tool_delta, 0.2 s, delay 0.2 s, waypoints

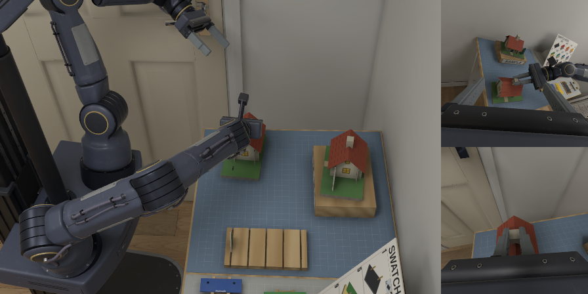R 5 1203 1200, 15 58 80, 98 0 -18, 17. L -73 1042 1345, 65 48 -59, -41 -43 -80, 110. Base. Camera 2136, -4 74 68, 100 6 0

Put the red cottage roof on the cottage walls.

R495501504500500500483 L500500500500500500500 B500500500
